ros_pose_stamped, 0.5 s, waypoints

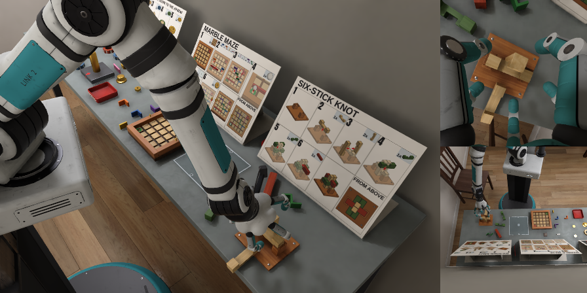R 536 -214 109, 51 15 -85, -15 -95 -26, 99, tips 0 -58 146, 54 -17 147, 34 46 147, -34 47 147, -54 -18 147. Base. Camera 210 -630 862, 31 66 -69, 91 -42 0
pose: {position: {x: 0.5362, y: -0.2145, z: 0.1088}, orientation: {x: -0.955, y: 0.110, z: -0.255, w: 0.108}}
gripper: {position: 0.0990}
thumb: {thumb_x: 0.0000, thumb_y: -0.0578, thumb_z: 0.1465}
index: {index_x: 0.0544, index_y: -0.0175, index_z: 0.1468}
middle: {middle_x: 0.0335, middle_y: 0.0461, middle_z: 0.1466}
ring: {ring_x: -0.0339, ring_y: 0.0466, ring_z: 0.1472}
little: {little_x: -0.0545, little_y: -0.0177, little_z: 0.1470}
base: {forward: 0.0000, left: 0.0000, turn_left: 0.000}

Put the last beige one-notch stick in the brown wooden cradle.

pose: {position: {x: 0.5198, y: -0.2185, z: 0.1118}, orientation: {x: -0.876, y: 0.297, z: -0.316, w: 0.209}}
gripper: {position: 0.1221}
thumb: {thumb_x: 0.0000, thumb_y: -0.0688, thumb_z: 0.1465}
index: {index_x: 0.0654, index_y: -0.0215, index_z: 0.1469}
middle: {middle_x: 0.0405, middle_y: 0.0561, middle_z: 0.1466}
ring: {ring_x: -0.0409, ring_y: 0.0556, ring_z: 0.1472}
little: {little_x: -0.0655, little_y: -0.0216, little_z: 0.1470}
